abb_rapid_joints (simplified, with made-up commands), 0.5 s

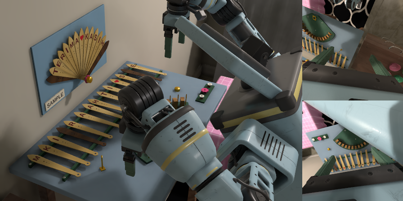R joints 167 10 -79 73 -54 115 -104, 431 -23 1144, 0 0 -100, 0 100 0, 110. L joints 63 115 9 106 137 -103 31, 341 426 1080, 13 -26 -96, -9 96 -27, 110. Torso joints 250. Base. Camera 45 1042 1700, 33 -75 -57, -91 -42 3
T_ROB_R: MoveAbsJ [166.8,9.7,-79.2,73.1,-53.6,115.1,-104.3], v10, fine, tool0;
T_ROB_R: g_MoveTo 110.0;
T_ROB_L: MoveAbsJ [62.5,114.7,9.4,106.0,137.0,-103.2,31.0], v10, fine, tool0;
T_ROB_L: g_MoveTo 110.0;
Set_torso [249.5];
Set_base [0.0,0.0,0.0];

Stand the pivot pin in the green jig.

T_ROB_L: MoveAbsJ [80.8,101.7,-13.9,105.6,130.1,-102.5,21.6], v200, fine, tool0;
Set_base [0.1,-0.1,0.0];
